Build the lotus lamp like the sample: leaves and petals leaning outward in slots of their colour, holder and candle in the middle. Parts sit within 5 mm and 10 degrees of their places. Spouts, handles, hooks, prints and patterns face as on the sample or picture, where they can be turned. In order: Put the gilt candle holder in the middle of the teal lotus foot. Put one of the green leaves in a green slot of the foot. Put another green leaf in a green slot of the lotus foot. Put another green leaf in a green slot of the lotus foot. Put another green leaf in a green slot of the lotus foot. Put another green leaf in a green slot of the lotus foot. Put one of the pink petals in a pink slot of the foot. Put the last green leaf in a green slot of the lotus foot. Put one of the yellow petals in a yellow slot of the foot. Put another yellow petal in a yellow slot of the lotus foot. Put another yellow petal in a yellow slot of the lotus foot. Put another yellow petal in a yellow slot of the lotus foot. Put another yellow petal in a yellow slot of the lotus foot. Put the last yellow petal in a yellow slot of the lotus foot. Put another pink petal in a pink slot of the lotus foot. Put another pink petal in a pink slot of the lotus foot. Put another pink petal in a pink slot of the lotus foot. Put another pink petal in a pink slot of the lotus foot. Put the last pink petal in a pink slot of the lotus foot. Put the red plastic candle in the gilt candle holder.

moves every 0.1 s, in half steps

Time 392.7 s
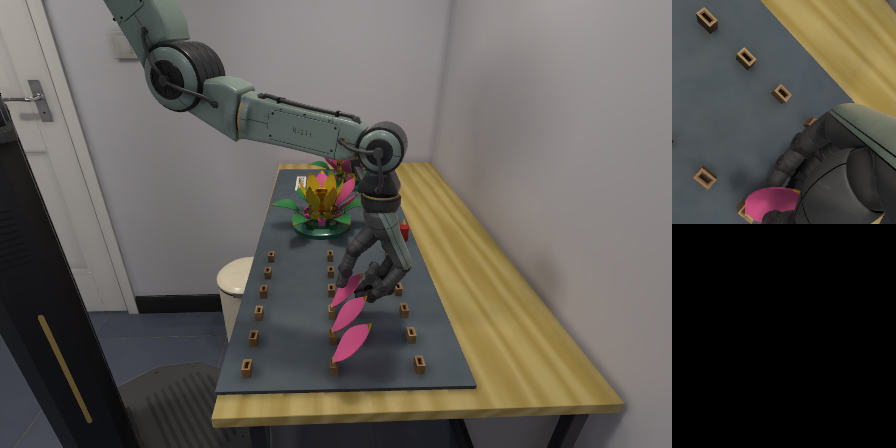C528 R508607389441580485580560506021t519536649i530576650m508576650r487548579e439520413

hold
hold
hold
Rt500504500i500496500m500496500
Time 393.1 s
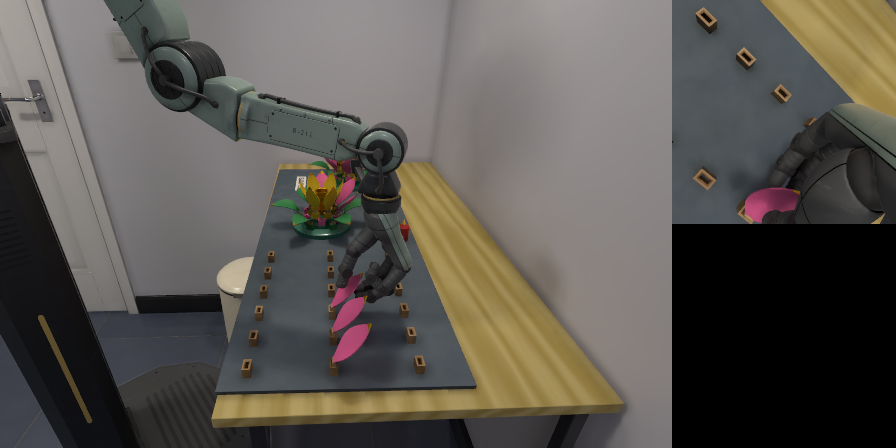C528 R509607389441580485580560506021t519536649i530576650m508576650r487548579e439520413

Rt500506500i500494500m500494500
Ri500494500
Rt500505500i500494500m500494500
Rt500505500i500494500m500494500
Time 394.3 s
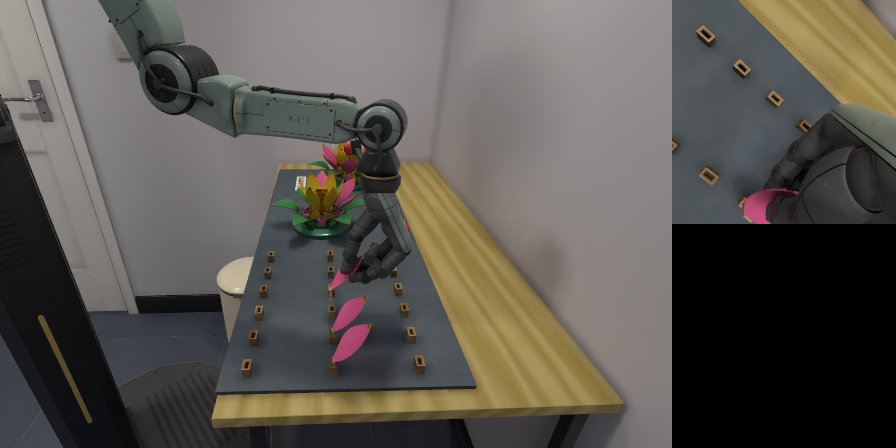C528 R508597391441580488581559502000t519547649i531563650m508563650r487548576e436521414

R488460549500534500500r500500497
R483470566500548500500r500500497
R479478573500554500500r500501497
R479484575502554500500r500501497
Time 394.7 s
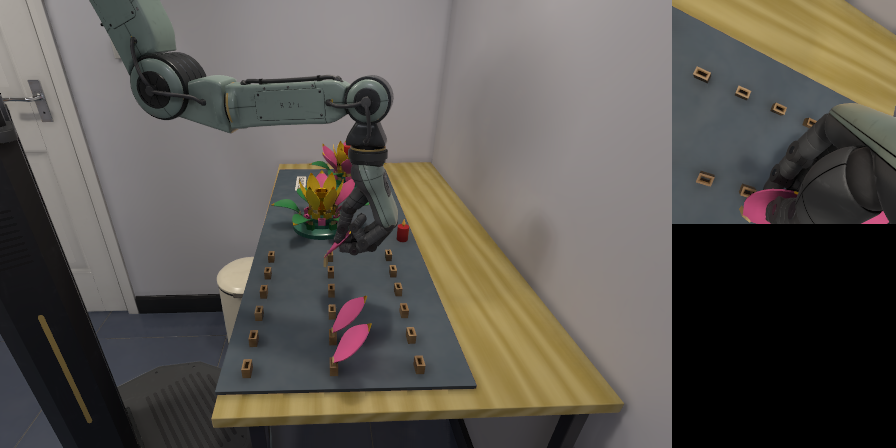C528 R504591406442581509577558473000t520547649i531563650m508563650r487549572e429524418

R479488575502554500500
R479488575500554500500r500501497
R476490577500554500500
R476490577500554500500
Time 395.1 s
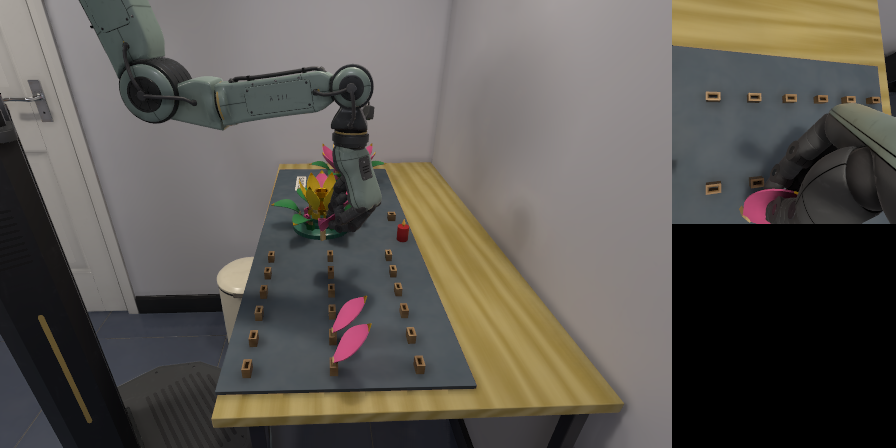C528 R500589424451581531560557445000t520547649i531563650m508563650r487550569e422527423

R476490577500554500500r500502498
R476490577502554500500
R476492577502554498500
R476498577500554498500
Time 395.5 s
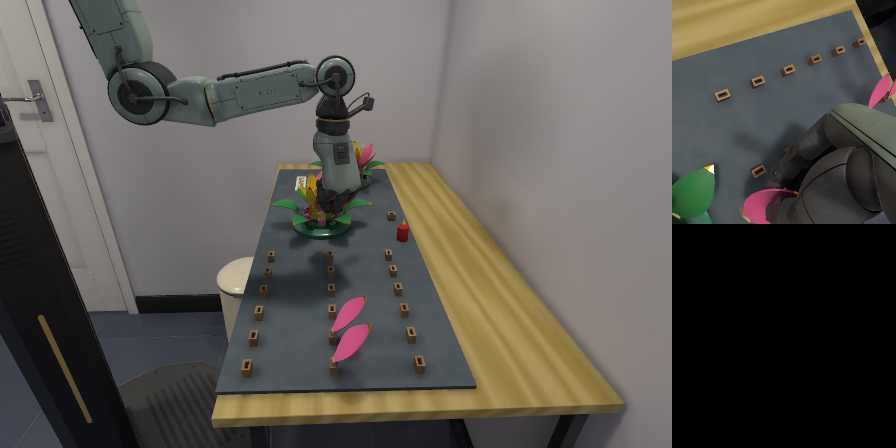C528 R495587442469582548534557425000t520547649i531563650m508563650r487552567e414528426

R474508578500552500500
R477518573500544500500
R483528562502534500500
R491530545502522500500
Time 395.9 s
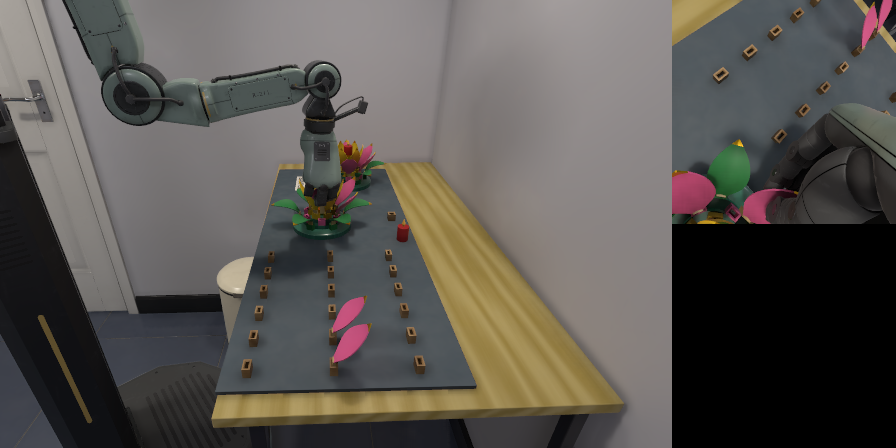C528 R491591457485582555510556418000t520547649i531563650m508563650r487552567e409529428

R497530526502512500500
R500520510
R500508502
hold
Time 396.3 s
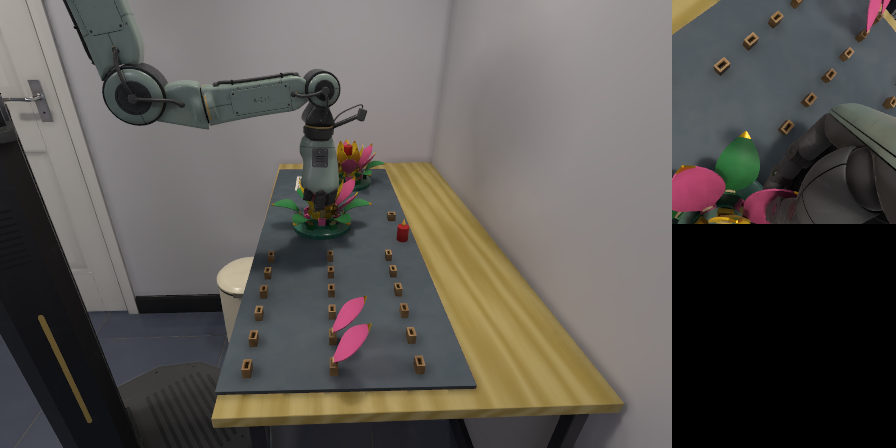C528 R491595459487582556508557418000t520547649i531563650m508563650r487552567e409529429

hold
R500500500
R500502500502500502500
R500504500501500504500
R500506500501498506500
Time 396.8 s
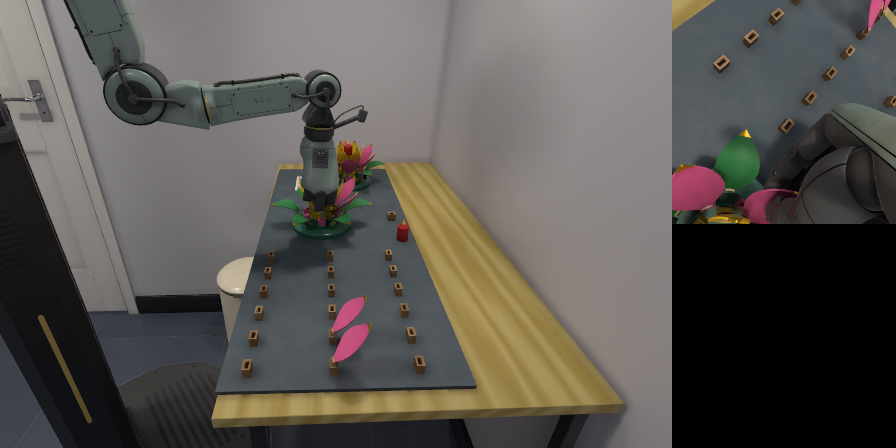C528 R491595459485581556507558418000t520547649i531563650m508563650r487552567e410529429

R500508500
R500510498502500502500
R500512498
R500514500
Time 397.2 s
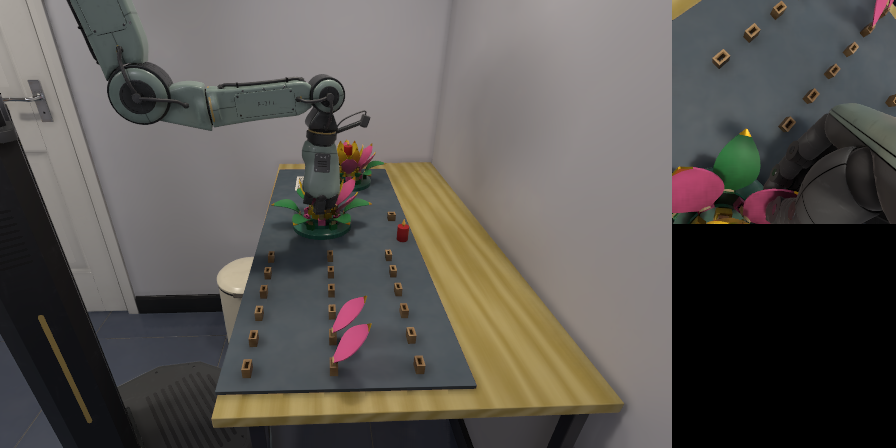C528 R491597459483580557506558419000t520547649i531563650m508563650r487552567e412529429

R500516502
R500514502
R500510500
R500506500
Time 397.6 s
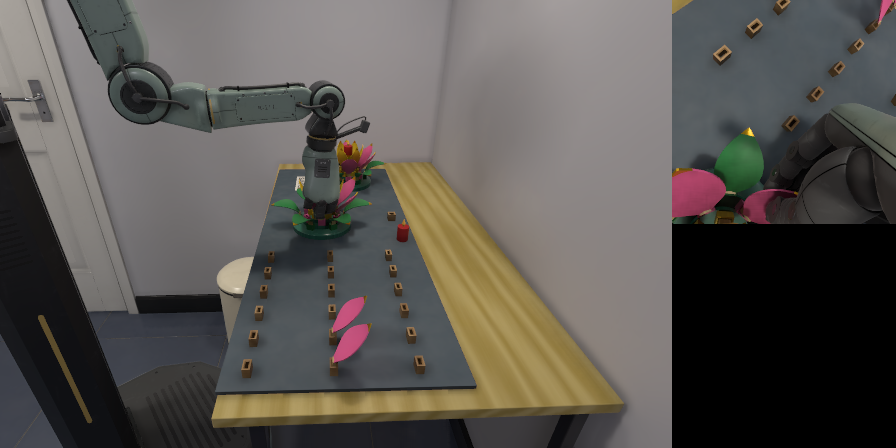C528 R491600459483581557506558419000t520547649i531563650m508563650r487552567e412529429

hold
hold
R500500498t502506498i499497499m499496498
R501500496t501502500i500499500m500499500
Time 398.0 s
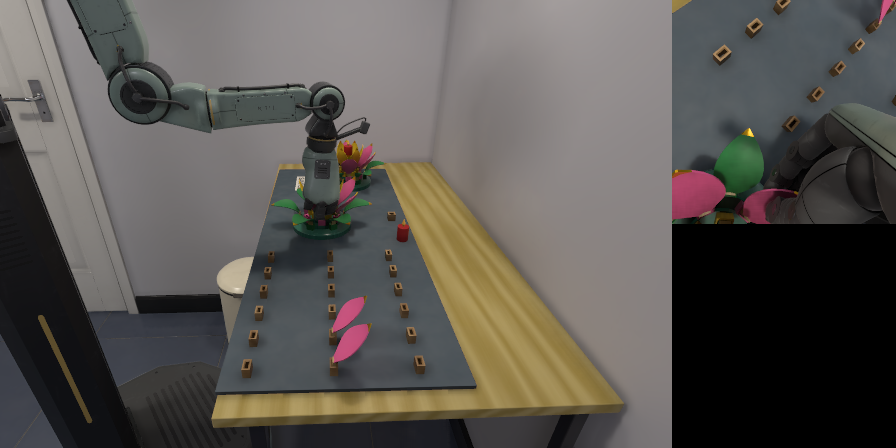C528 R491601459483581557506558419000t520547649i531563650m508563650r487552567e412529429

R501500496t500499500i500501500m500501500
hold
Rt500499500i500501500m500501500
Ri500501500m500501500
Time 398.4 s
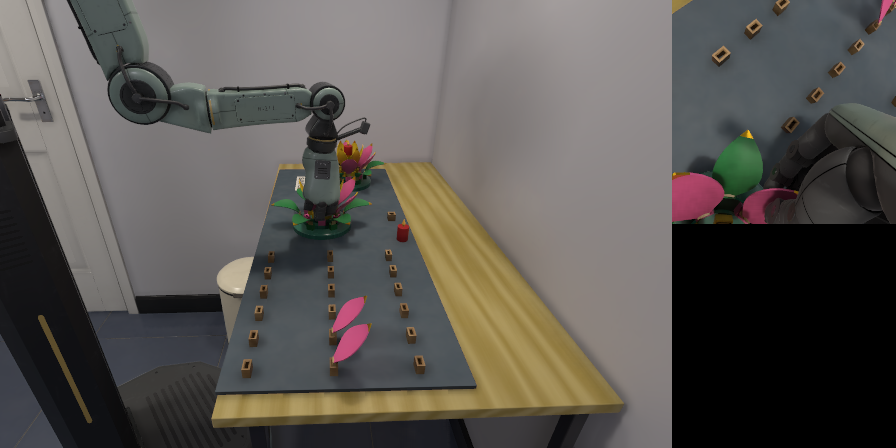C528 R491601459483581557506558419000t520545649i531565650m508564651r487552567e412529429

Rt500497500i500503500m500503500
R500498498t500494500i500507500m500508500r500498504
R502488488502498500500t500491500i500510500m500511500r500497507
R507474477504498501500i500509500r500497508
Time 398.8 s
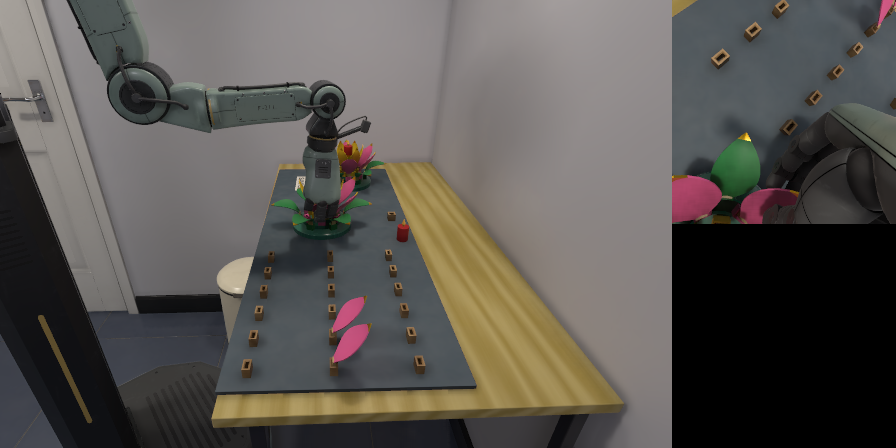C528 R492599457483580557506559420016t520538649i531573650m508574651r487549572e412529429

R517464467506494501500t500497500r500499507
R527462458506484501500m500501499r500499505
R533472446502474500500r500500504
R536484434500466500500
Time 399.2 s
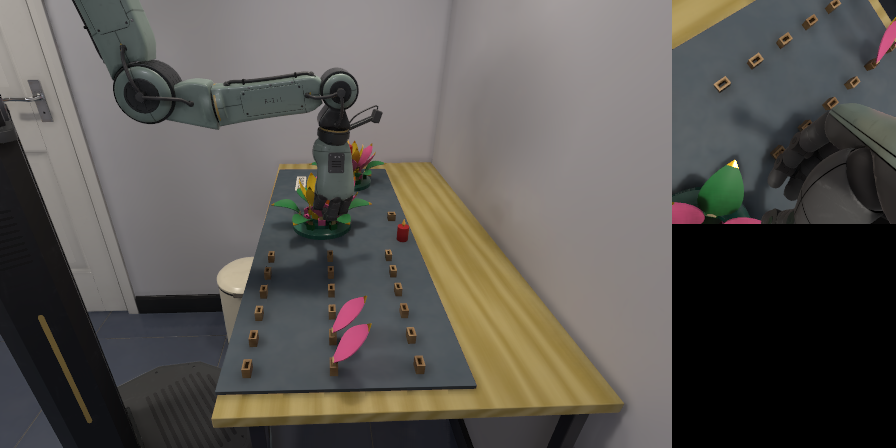C528 R497592446474578557518562423021t520536649i531576650m508576650r487548579e416528427

R532496425500458500500r500500501
R528504420500454500500
R527508418498452498500
R527510418498452498500
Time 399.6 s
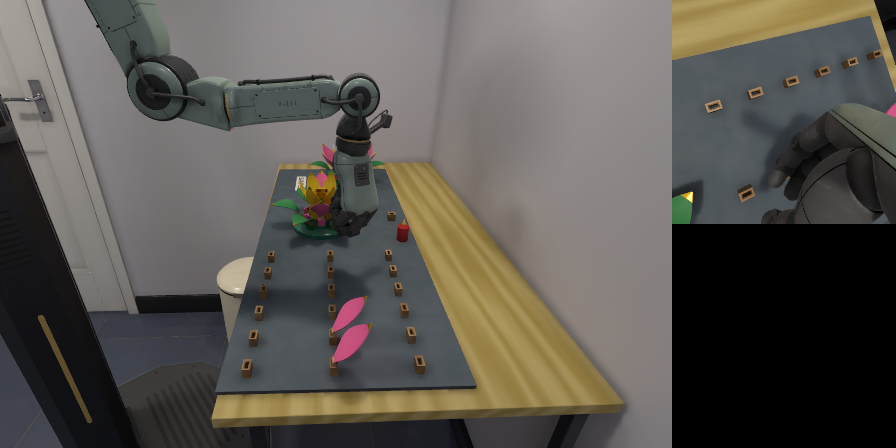C528 R503593428456578545543562434021t520536649i531577650m508576650r487548580e425526424

R525512417498452498500
R525512417496452497500
R525514419496452497500
R523514419498452498500
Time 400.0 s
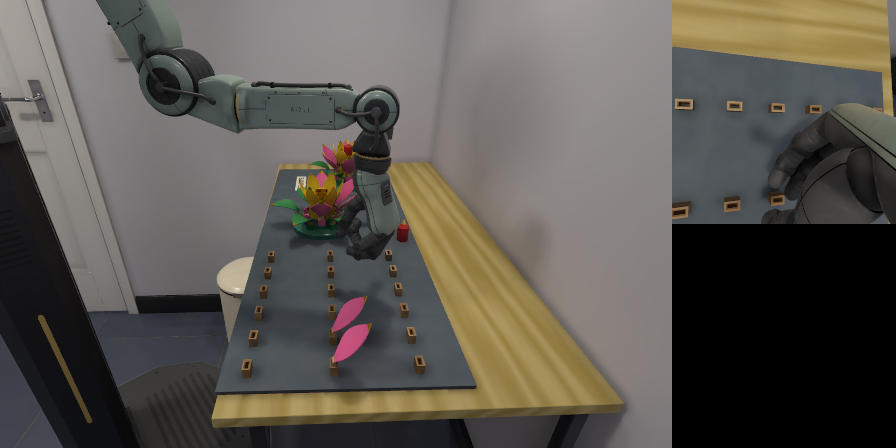C528 R508596409444579526564561454021t520536649i531577650m508576650r487548580e433523419

R523512419498452498500
R523512419498452498500
R518514420498452498500
R516514420498454498500
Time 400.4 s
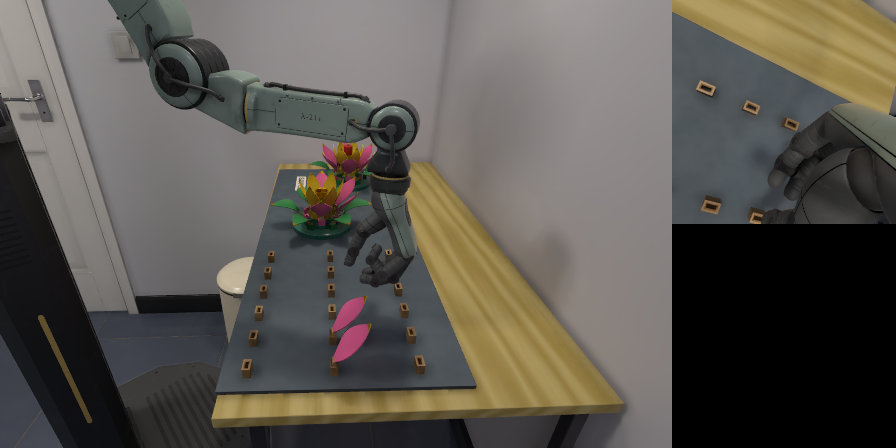C528 R512599390439579504577561480021t520536649i531577650m508576650r487548580e441519413

R509514424498456498500
R502516429498460498500
R491520443500470498500
R486524460500478498500
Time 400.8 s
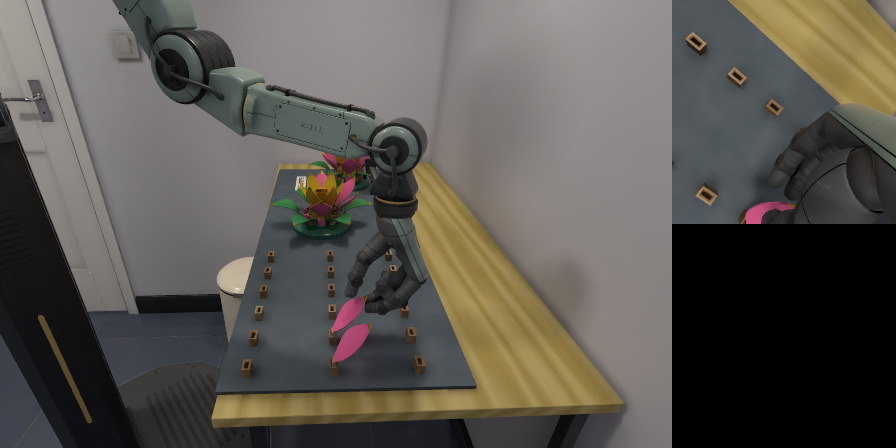C528 R512603375441580488580560501021t520536649i531577650m508576650r487548580e445515406

R482526476500486498500
R482524490500492498500
R490514498
R496506499500500500500
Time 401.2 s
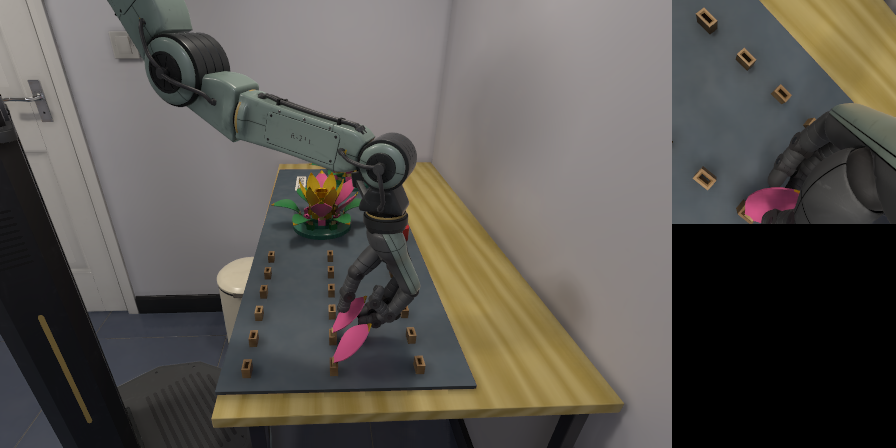C528 R509607373442580485580559506021t520536649i531577650m508576650r487548580e443516405

R500500500
hold
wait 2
Rt500504500i500496500m500497500
Rt500506500i500494500m500495500
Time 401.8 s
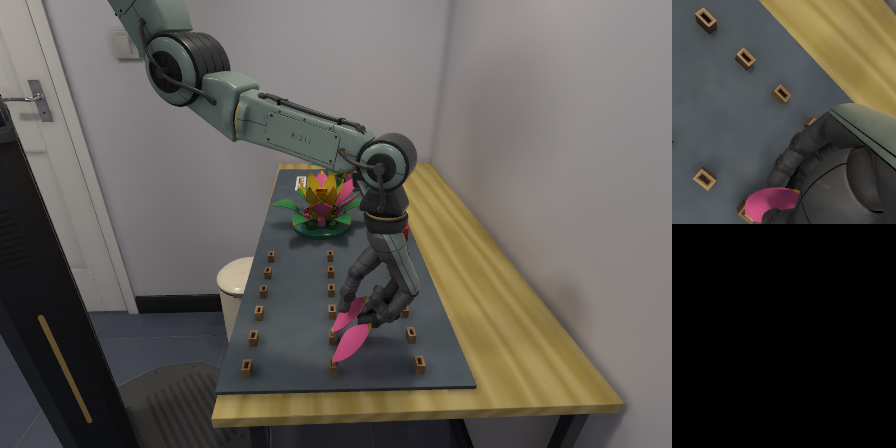C528 R509607373442580485580559506017t520538649i531575650m508574650r487548580e443516405

Rt500506500i500494500
Rt500506500i500494500m500495500
Rt500505500i500494500m500495500
Rt500505499i499494499m500495500
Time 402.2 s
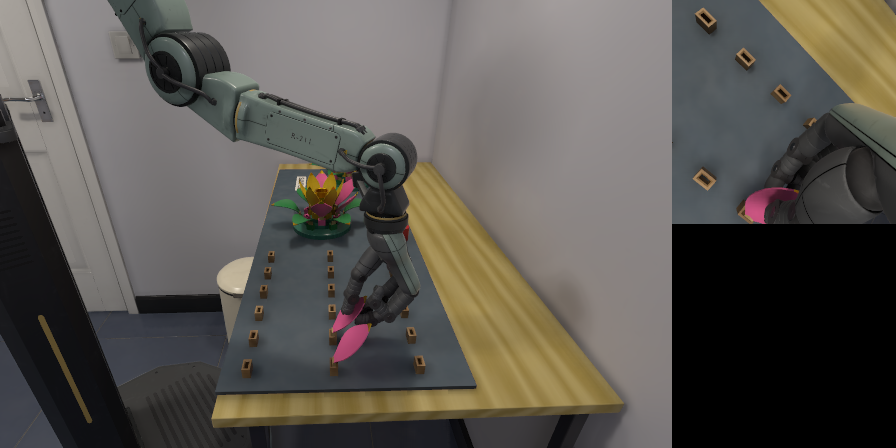C528 R509607373442580485580559506003t520545649i531567650m508568650r487548580e443516405

Rt500505499i499494499m500495500
Rt500505500m500495500
R500490500t500502499i500499499m500500499
R500472500t501506498i499498499m500499499r500500498
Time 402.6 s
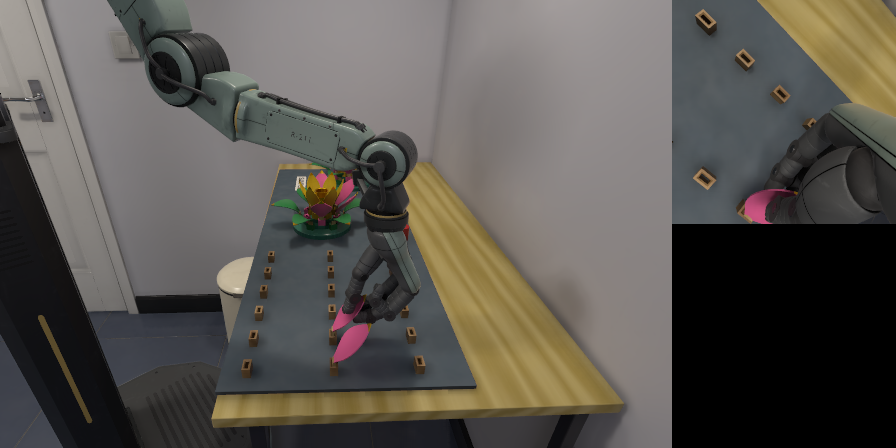C528 R509606373442580485580559506000t520547649i531565650m508565650r487548579e443516405

R497456504500498500500t501507497i499497499m499498498r500500496
R495446513500492500500i499496499
R489444533502484502500i499495498r500500496
R480446559502470502500m500497499r500500497
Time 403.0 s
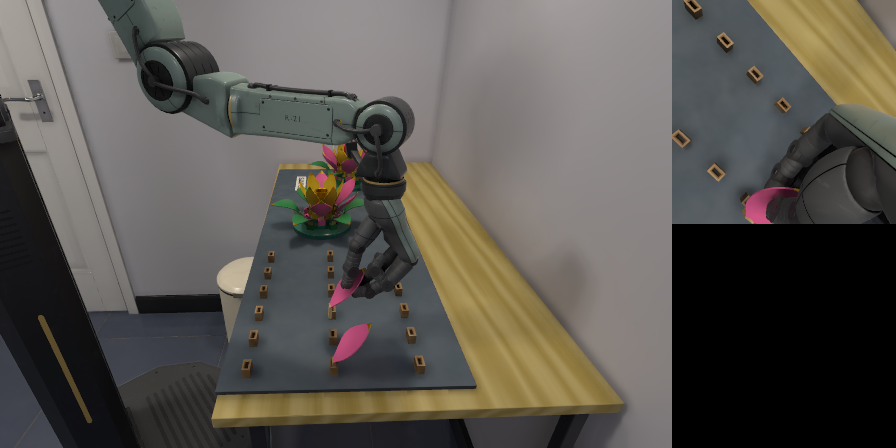C528 R508594377444580480580559513000t520548648i530564650m508565649r487548574e438519408

R472454580502458502500r500500497
R466462589504454503500r500501497
R465466591503454505500
R465470591503452505500r500501497
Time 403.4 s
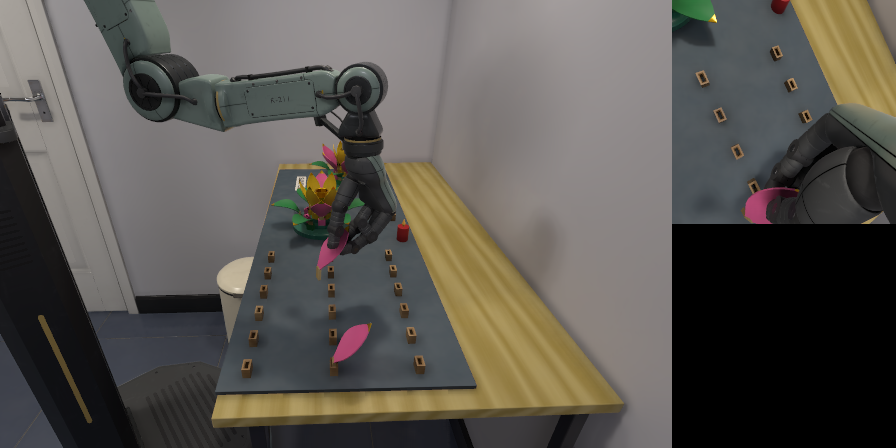C528 R501585396453580463570559540000t520548648i530564650m508565649r487549571e427525417

R465472591503452505500
R463472591503452505500r500501497
R463474592503452505500
R461476592503452505500
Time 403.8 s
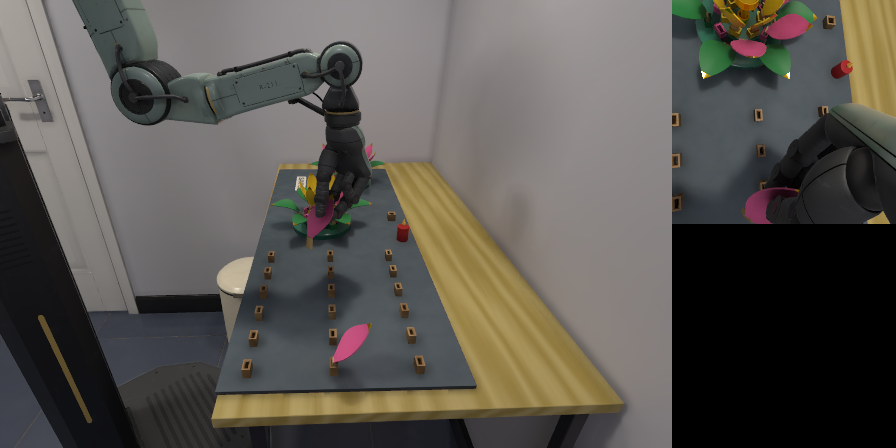C528 R494579415468580449549560563000t520548648i530564650m508565649r487550568e418528424

R461476590503454505500r500501499
R462476588503454505500
R460478588503452505500
R460480588503452505500
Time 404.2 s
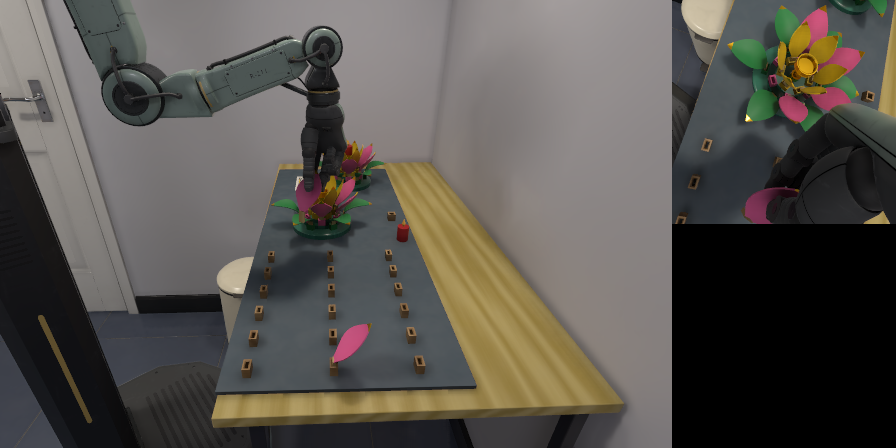C528 R486574434486580442522560577000t520548648i530564650m508565649r487551567e411529427

R457484589503452505500
R457488589504452503500
R458492587504450501500
R456498585506448501500
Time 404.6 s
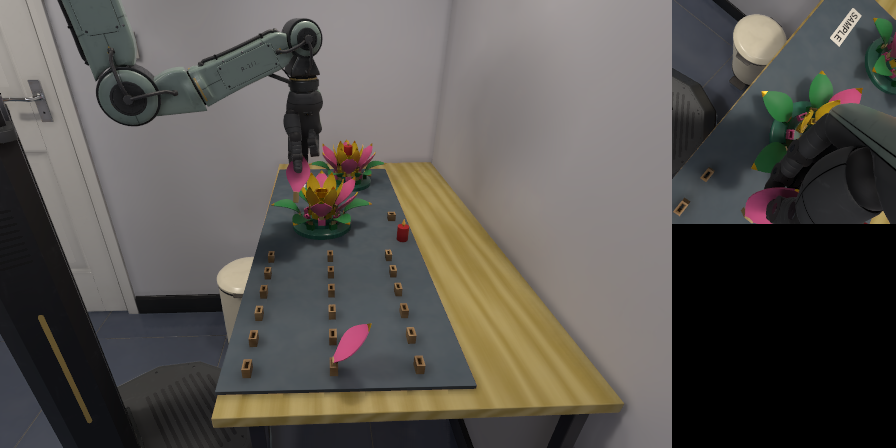C528 R478572453508581442492559581000t520548648i530564650m508565649r487551567e406530429

R457500583505448503500
R457504583505450503500
R457510583505448503500
R457516581506446501500
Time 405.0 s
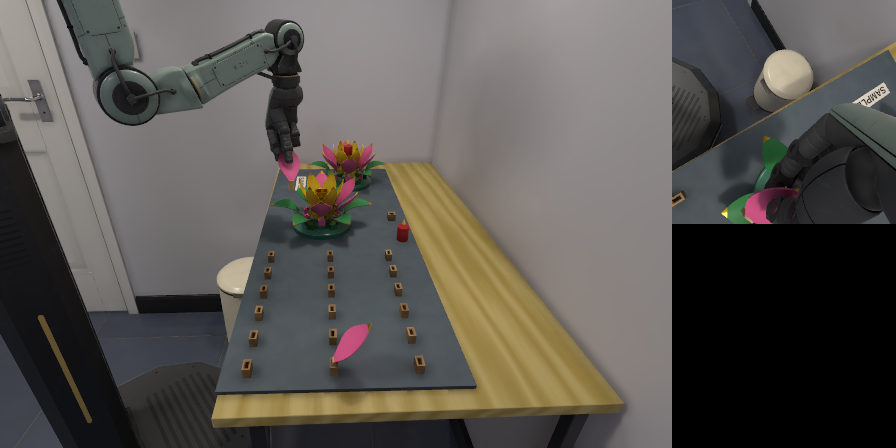C528 R469573471528583451461556573000t520548648i530564650m508565649r487551567e403530430

R460524578508446502500
R463534572508444500500
R477544565507444497500
R496556552505444497500
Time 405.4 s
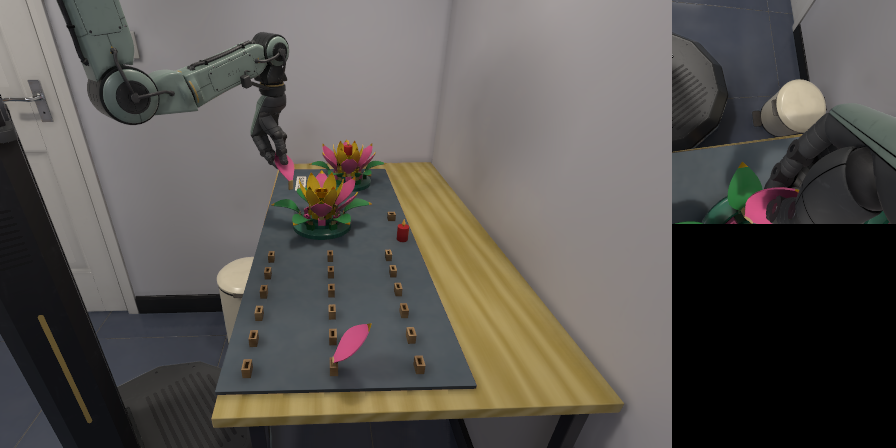C528 R464581487546583470435555553000t520548648i530564650m508565649r487551567e402530431

R517560538505450497500
R531558519503462495500
R532550504503476495500
R523538498501486496500
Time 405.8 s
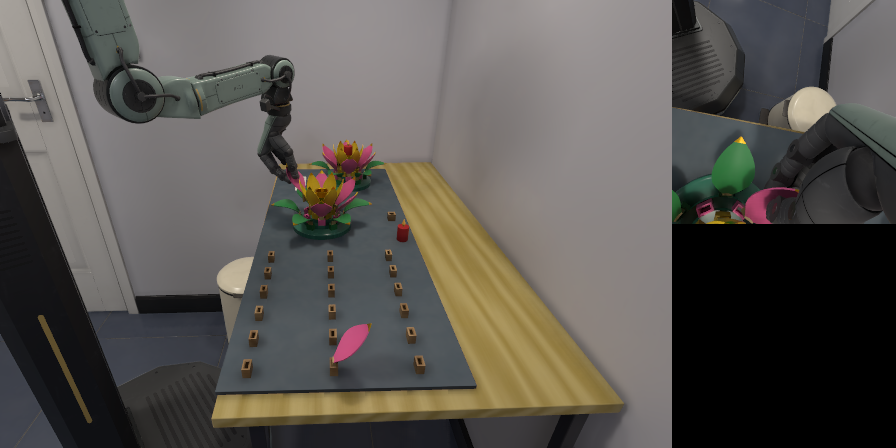C528 R470593491555582483426557536000t520548648i530564650m508565649r487551567e403530433

R513524498
R504512499
hold
R498500500
hold
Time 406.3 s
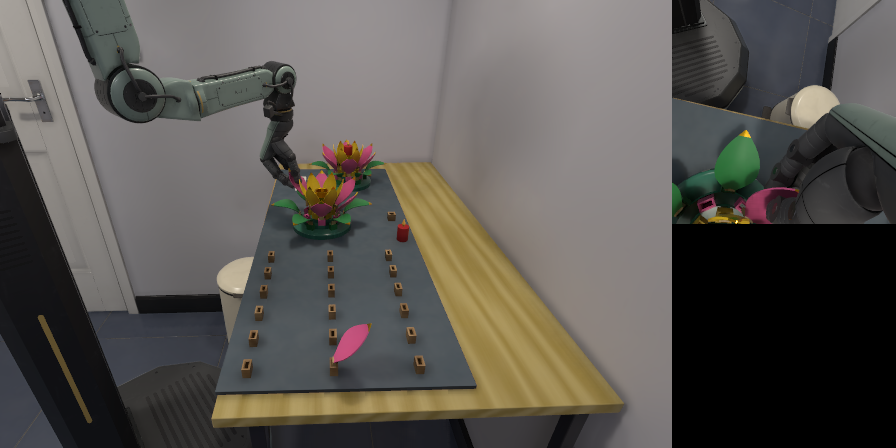C528 R471595491555582484426557535000t520548648i530564650m508565649r487551567e404530433

R500502500
R500506498502504500500
R500510498504506501500
R500514498
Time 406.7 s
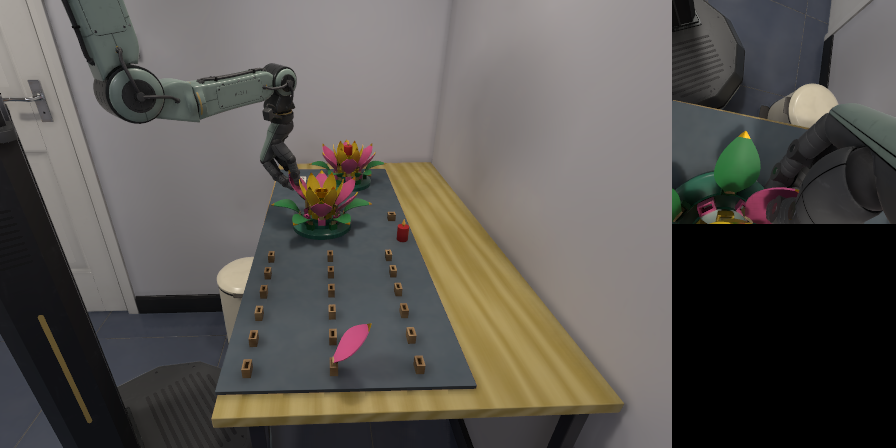C528 R471597490555582484426556537000t520548648i530564650m508565649r487551567e403530433

R500516498
R500516500
R500514500
R500510500
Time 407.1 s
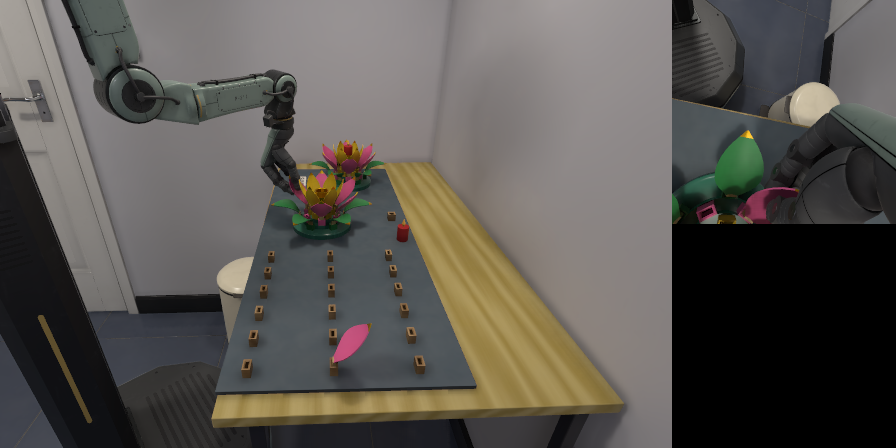C528 R471600490555582484426556538000t520548648i530564650m508565649r487551567e403530433

R500506500
hold
hold
R500500502t500505498i500497499m500498499
R497500504t500502500i500499500m500499500
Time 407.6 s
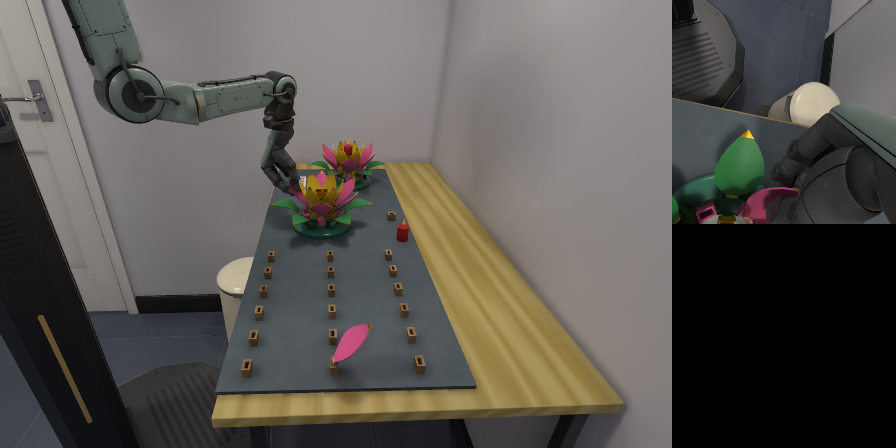C528 R471601490555582484426556538000t520548648i531564650m508565649r487551567e403530433

Rt500499500i500501500m500501500
R498500500
Rt500499500i500501500m500501500
Rt500499500i500501500m500501500
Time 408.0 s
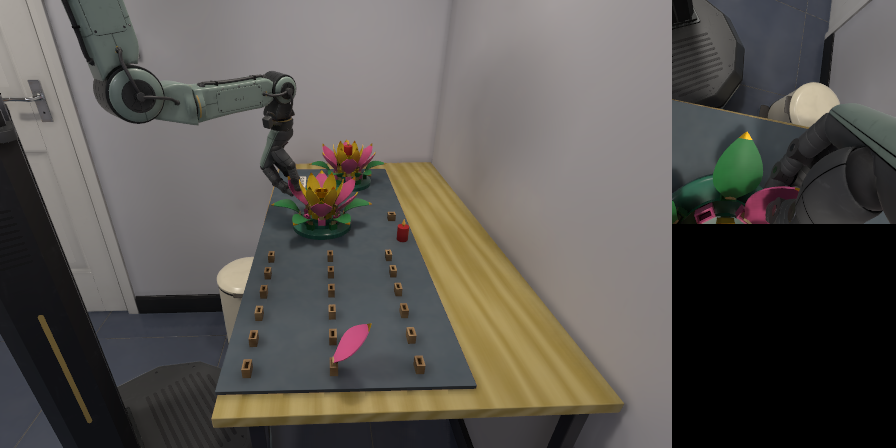C528 R471601490555582484426556538000t519546648i531565650m508566650r487551567e403530433

Rt500497500i500503500m500503500
R498498500t500494500i500507500m500507500r500499503
R490490500498502498500t500491500i500509500m500509500r500497507
R480482498499504494500i500507500r500498509
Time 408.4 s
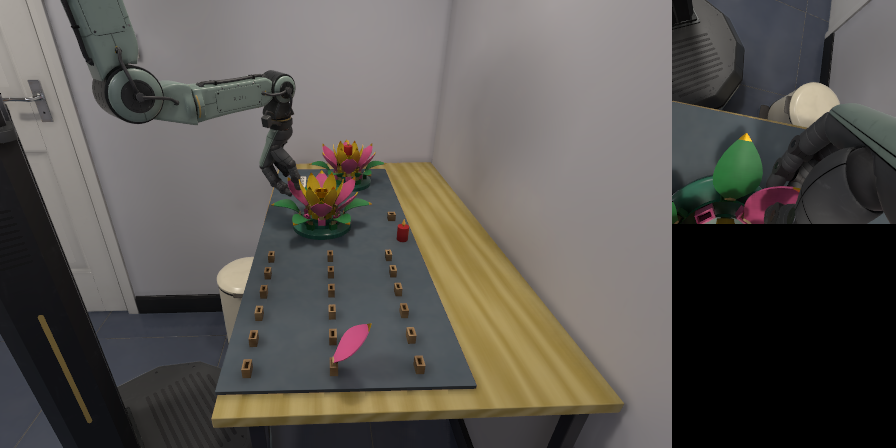C528 R470600490555582483427557538013t519540648i531572650m508573650r487550570e403530432

R472480486499508494500i500504500
R469484469499516496500r500500505
R474490448499526496500
R484494429501534496500r500500503
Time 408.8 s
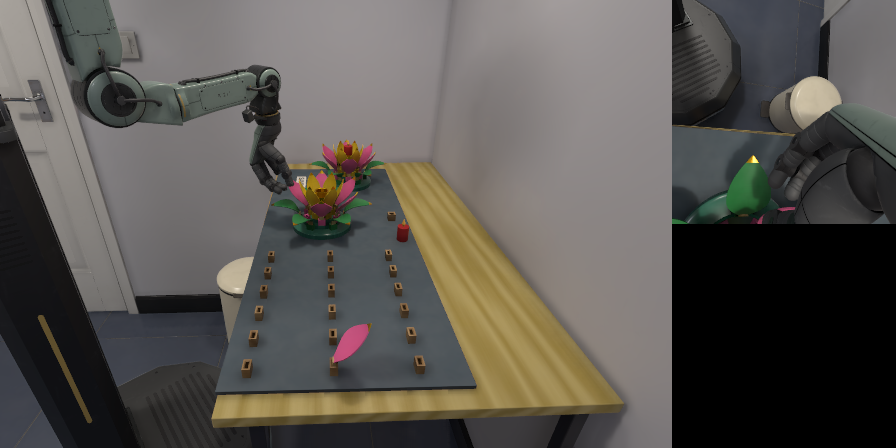C528 R464596484556579476435560546020t519536648i531576650m508576650r487549578e396530425

R500494418500540498500
R517496418500542498500r500500501
R531498418500544498500
R537500420500546498500
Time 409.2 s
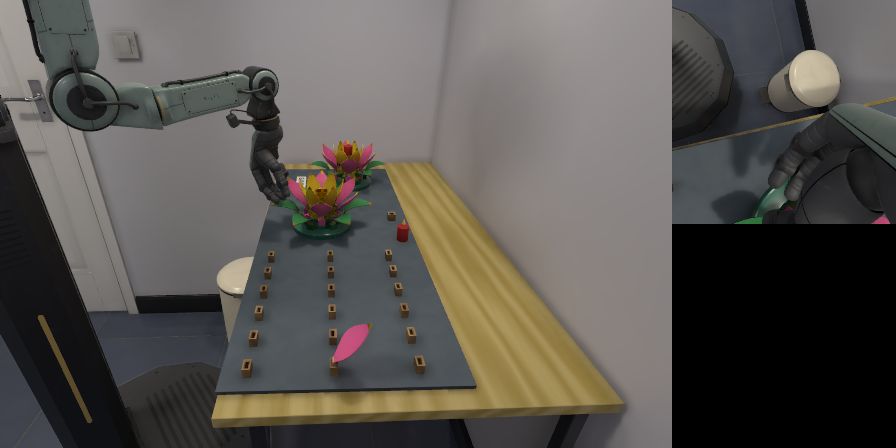C528 R466595465547579461453560565020t519536648i531576650m508576650r487549580e389530420

R539500420500546498500
R541500420500546498500
R541502420500546498500
R543502421499546496500
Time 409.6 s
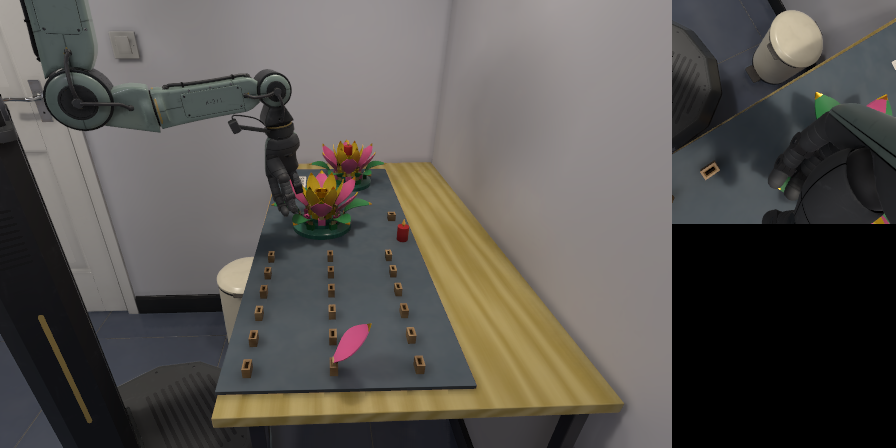C528 R474595447531580448479559578020t519536648i531576650m508576650r487549580e388530422

R545504421499546496500
R545504421498546498500
R545504421498546498500
R547504420498546498500
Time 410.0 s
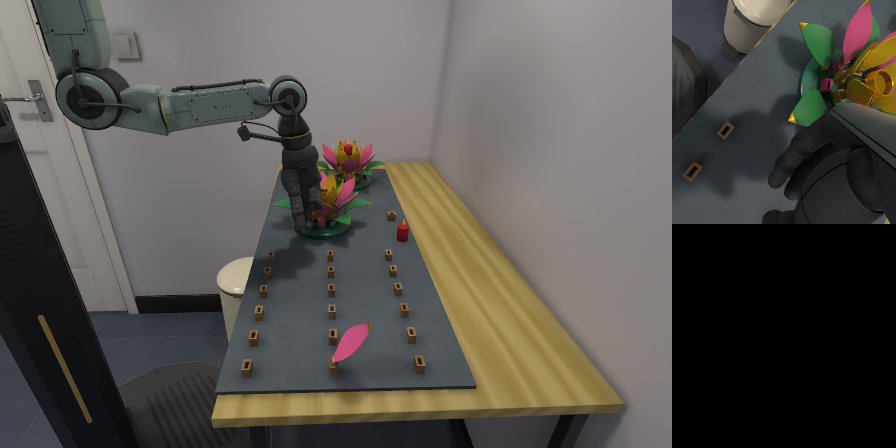C528 R483596429512579441508559580020t519536648i531576650m508576650r487549580e393530424

R547504420498546498500
R547504420498546498500
R547504420496544497500
R547504418496544497500
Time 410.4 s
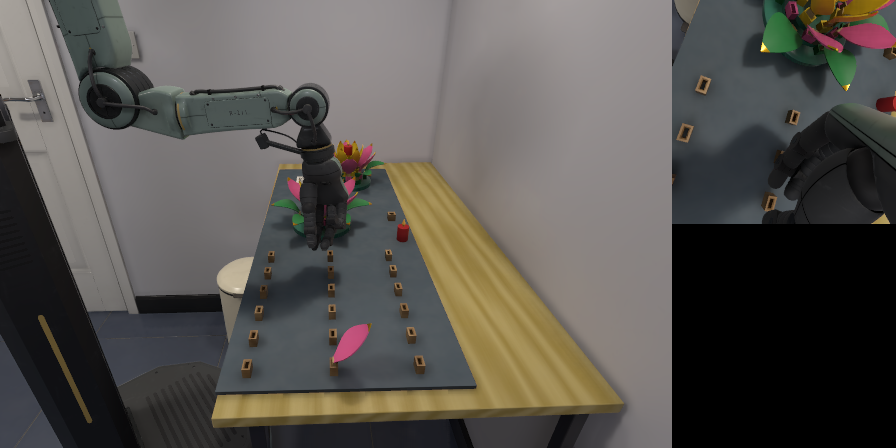C528 R491597411492579439536559572020t519536648i531576650m508576650r487549580e404530424

R545504417498546498500
R545504417498546498500
R547504418496546497500
R547504418496544497500
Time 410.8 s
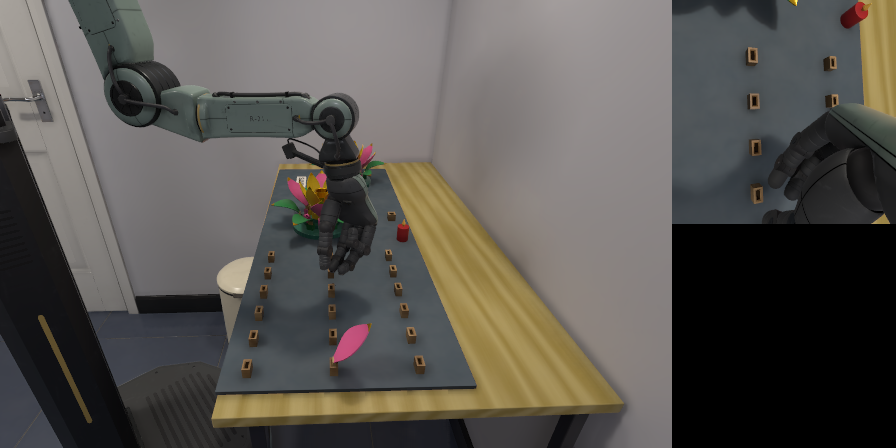C528 R500599393472579445559559554020t519536648i531576650m508576650r487549580e418528420

R546504415496544497500
R544506415498546498500
R542506415498546498500
R539506416496544497500
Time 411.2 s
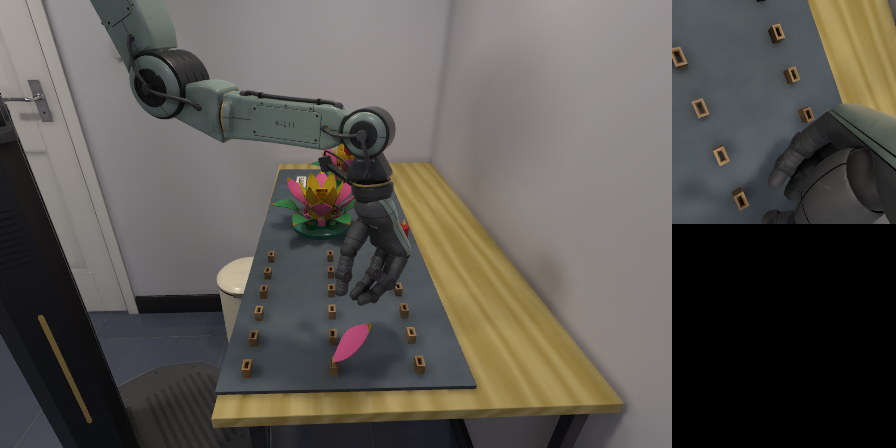C528 R509600374455578457575560529020t519536648i531576650m508576650r487549580e434522412

R530508422496538499500
R518510430498532500500
R505516446500524498500
R493520462500516498500
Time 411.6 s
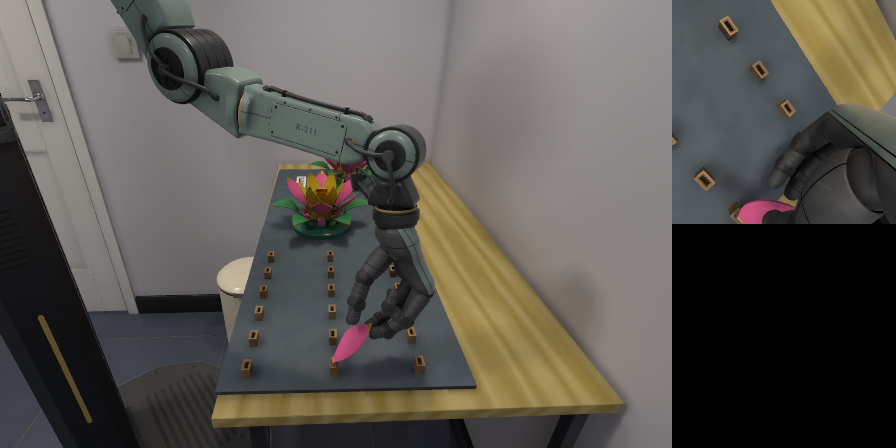C528 R512603360445578470580560509020t519536648i531576650m508576650r487549580e445514403

R488522479500508500500
R488522489
R493514496
hold
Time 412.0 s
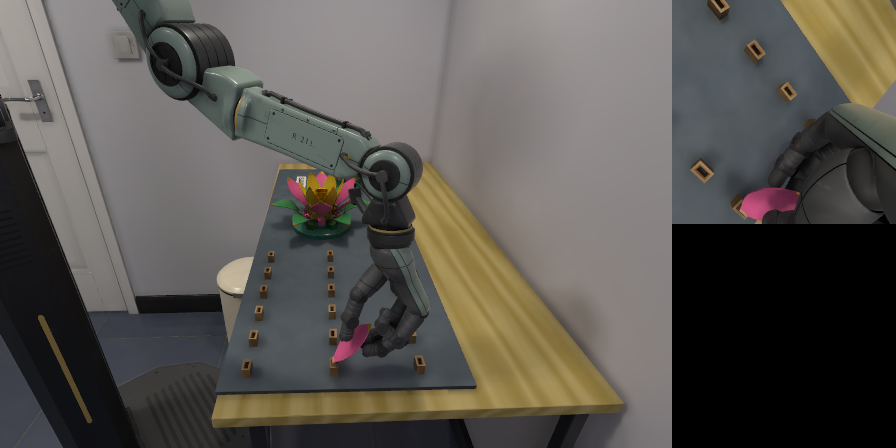C528 R510607357444578472580560506020t519536648i531576650m508576650r487549580e446513401

hold
hold
Rt500503500i500497500m500497500
Rt500504500i500496500m500495500
Rt500504500i500495500
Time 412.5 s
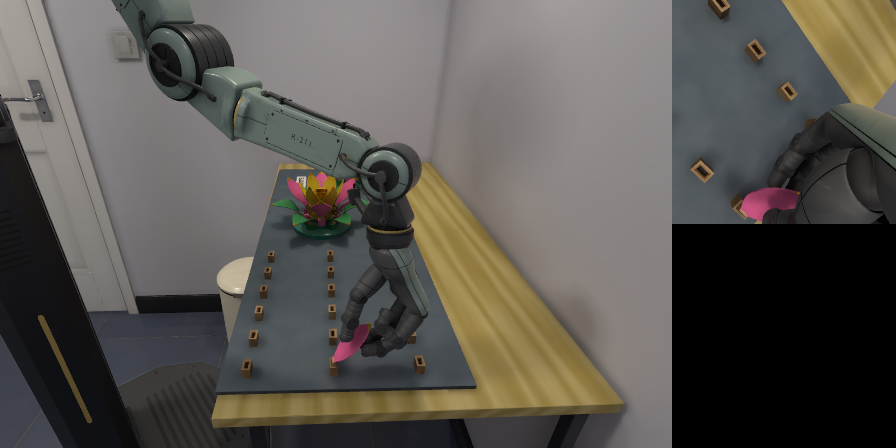C528 R510607357444578472580560506016t519539648i531574650m508573650r487549580e446513401

Rt500504500i500495500m500495500
Rt500504500i500495500m500495500
Rt500504500i500495500m500495500
Rt500504500i500495500m500495500
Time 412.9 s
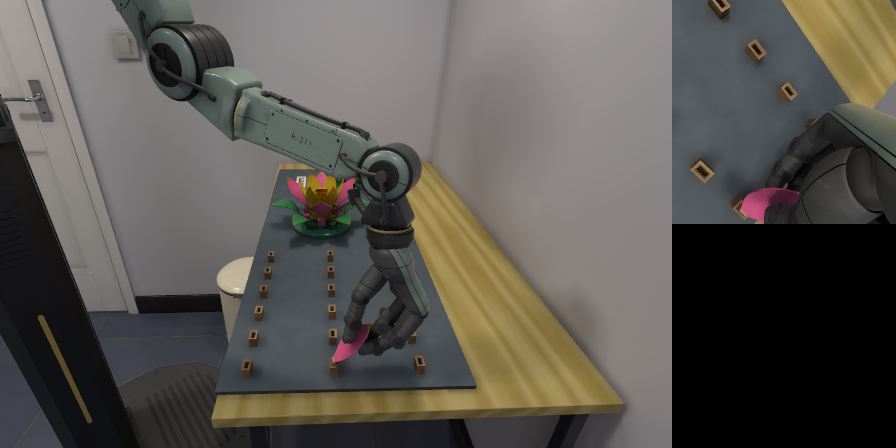C528 R510607357444578471580560506005t520543648i531567650m508567650r487549580e446513401

Rt500504500i500495500m500495500
Rt500504500i500496500m500496500
Rt500501500i500499500m500500499
Rt500504499i499498499m500499499r500500499
